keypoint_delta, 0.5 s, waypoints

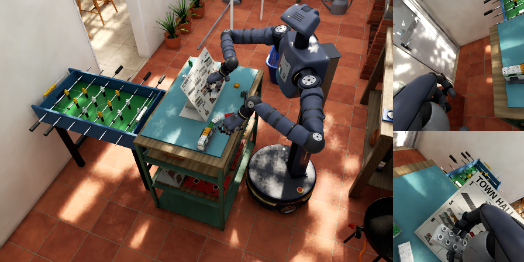R 12 1320 1446, 0 100 0, -99 0 14, 25, tips 15 25 124, 23 66 125, 6 66 126, -10 43 56, -22 42 51. L 84 1253 1061, 0 100 0, 99 0 14, 35, tips 15 -12 111, 15 -81 112, 6 -43 74, -10 -40 66, -21 -39 59. Base. Camera 2437, -5 76 65, 100 7 0

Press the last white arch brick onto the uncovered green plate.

R480590400484500496516500504t503533488i499483494m499483492r500499500l501500501 L501500500504500500495500499t500499500i500500500m500500499r500500499l500500500 B500500500
